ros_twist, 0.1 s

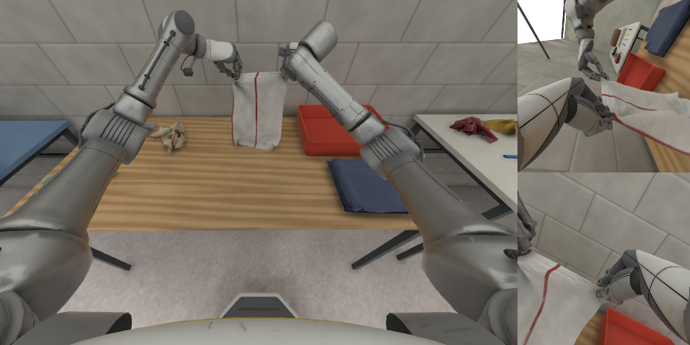R 873 -100 367, 41 19 -89, 91 1 42, 0, tips 18 47 134, 26 55 136, 9 54 136, -11 51 132. L 872 94 367, 59 -24 -77, 3 96 -28, 0, tips 17 -39 135, 25 -54 136, 9 -55 137, -12 -51 131. Base. Head 0 49. Camera 136 0 622, 66 0 -75, 0 -100 0

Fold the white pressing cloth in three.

right_twist: {linear: {x: -0.052, y: 0.000, z: -0.060}, angular: {x: 0.00, y: 0.00, z: 0.00}}
right_gripper: {position: 0.000}
right_thumb: {thumb_x: 0.000, thumb_y: 0.000, thumb_z: 0.000}
right_index: {index_x: 0.000, index_y: 0.000, index_z: 0.000}
right_middle: {middle_x: 0.000, middle_y: 0.000, middle_z: 0.000}
right_ring: {ring_x: 0.000, ring_y: 0.000, ring_z: 0.000}
left_twist: {linear: {x: -0.050, y: -0.002, z: -0.055}, angular: {x: -0.01, y: 0.05, z: 0.00}}
left_gripper: {position: 0.000}
left_thumb: {thumb_x: 0.000, thumb_y: 0.000, thumb_z: 0.000}
left_index: {index_x: 0.000, index_y: 0.000, index_z: 0.000}
left_middle: {middle_x: 0.000, middle_y: 0.000, middle_z: 0.000}
left_ring: {ring_x: 0.000, ring_y: 0.000, ring_z: 0.000}
cmd_vel: {linear: {x: 0.000, y: 0.000}, angular: {z: 0.00}}
head: {pan: 0.00, tilt: 0.00}
